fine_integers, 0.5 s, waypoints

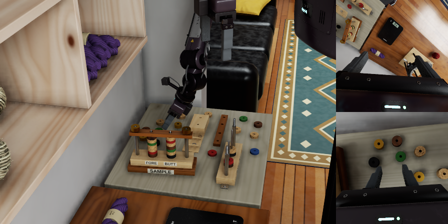R 467 -364 66, 42 -27 -87, -54 -84 0, 46. L 504 174 586, 0 0 -100, 0 100 0, 110. Base. Camera 902 1121 1014, -25 -83 -50, -95 31 -4
46665,-36427,6608,27845,-8087,7480,4642,50401,17353,58616,-11,-31404,-14,11000,0,0,0

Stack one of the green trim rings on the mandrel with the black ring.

48778,-41033,5137,27878,-8082,7464,4642,50413,17371,58620,-10,-31410,-3,11000,6,2,1
